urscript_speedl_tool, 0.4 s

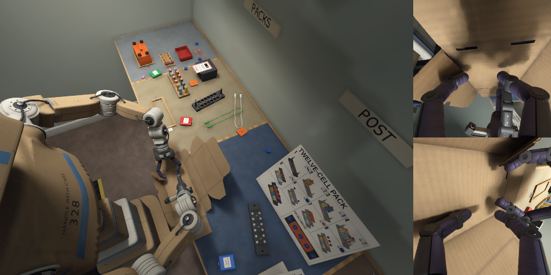R -92 986 319, -17 73 66, -33 -68 66, 35, tips 0 -25 146, 0 27 147. L -151 986 355, 20 78 -59, 95 1 32, 44, tips 0 32 146, 0 -29 147. Base. Camera 1869, 3 86 50, 100 -3 0

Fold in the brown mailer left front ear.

speedl(in_tool([0.001, 0.001, 0.000, 0.00, 0.00, 0.00]), a=5) # right
rq_move(146) # right
set_thumb([0.000, -0.003, -0.001]) # right
set_index([0.000, 0.000, 0.000]) # right
speedl(in_tool([0.124, 0.050, -0.122, -0.20, 0.00, -0.21]), a=5) # left
rq_move(162) # left
set_thumb([0.000, 0.000, 0.000]) # left
set_index([0.000, -0.003, 0.000]) # left
set_base([0.000, 0.000, 0.000])
